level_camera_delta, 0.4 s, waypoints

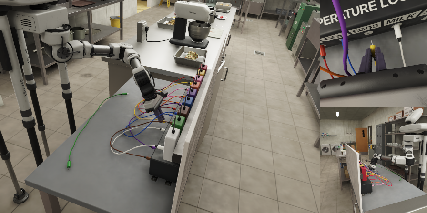R 65 669 916, 47 87 -16, -33 1 -94, 10. Base. Camera 717, 5 55 84, 100 -9 0

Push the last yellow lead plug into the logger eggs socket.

R506501500500499500491 B500500500
